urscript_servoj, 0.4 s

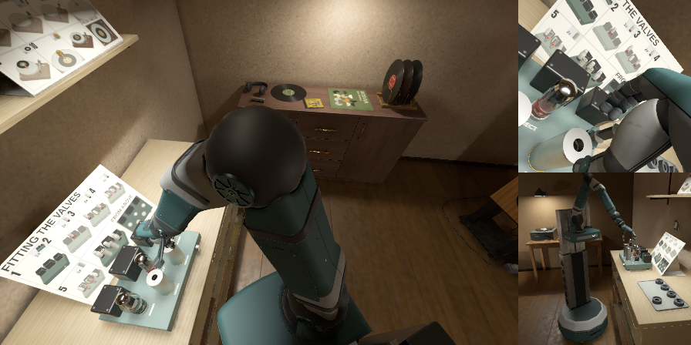R joints -42 16 134 -7 -8, 389 314 1062, 7 -5 -100, 66 75 1, 63, tips 15 8 125, 21 86 126, 4 86 126. Torso joints 755. Base. Camera 12 142 1704, 61 -26 -75, -39 -92 0
servoj([-0.7383, 0.2708, 2.3331, -0.1180, -0.1384])
rq_move(87)
set_thumb([0.015, 0.008, 0.125])
set_index([0.021, 0.086, 0.126])
set_middle([0.004, 0.086, 0.126])
set_torso([0.755])
set_base([0.000, 0.000, 0.0000])

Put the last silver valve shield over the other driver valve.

servoj([-0.7998, 0.0276, 2.3141, 0.1530, -0.0118])
rq_move(69)
set_thumb([0.015, 0.005, 0.125])
set_index([0.021, 0.090, 0.125])
set_middle([0.004, 0.090, 0.126])
set_base([0.000, 0.000, 0.0001])
